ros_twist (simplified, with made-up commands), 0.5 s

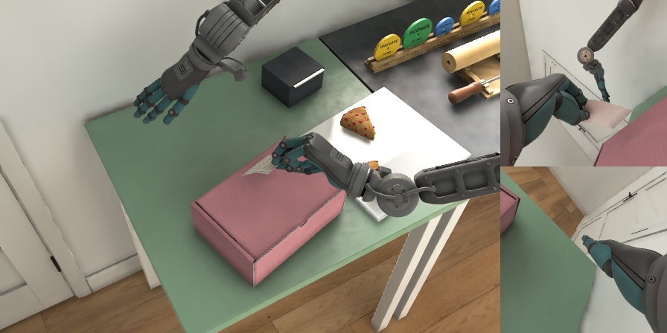R 639 -248 170, -20 -29 -94, 96 -22 -14, 28, tips 55 104 75, 26 141 100, 5 153 102, -17 145 97. L 599 21 205, 58 -64 -50, -6 58 -81, 0, tips 15 -40 123, 24 -52 125, 7 -52 124, -10 -43 56. Base. Camera 1029 505 1009, -37 -50 -79, -80 60 -1

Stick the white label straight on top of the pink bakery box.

right_twist: {linear: {x: 0.000, y: 0.000, z: 0.000}, angular: {x: 0.00, y: 0.00, z: 0.00}}
right_gripper: {position: 0.029}
right_thumb: {thumb_x: 0.000, thumb_y: 0.000, thumb_z: 0.000}
right_index: {index_x: 0.000, index_y: 0.000, index_z: 0.000}
right_middle: {middle_x: 0.000, middle_y: 0.000, middle_z: 0.000}
right_ring: {ring_x: 0.000, ring_y: 0.000, ring_z: 0.000}
left_twist: {linear: {x: 0.013, y: 0.012, z: -0.005}, angular: {x: -0.01, y: 0.00, z: 0.00}}
left_gripper: {position: 0.000}
left_thumb: {thumb_x: 0.000, thumb_y: 0.000, thumb_z: 0.000}
left_index: {index_x: 0.000, index_y: 0.000, index_z: 0.000}
left_middle: {middle_x: 0.000, middle_y: 0.000, middle_z: 0.000}
left_ring: {ring_x: 0.000, ring_y: 0.000, ring_z: 0.000}
cmd_vel: {linear: {x: 0.000, y: 0.000}, angular: {z: 0.000}}
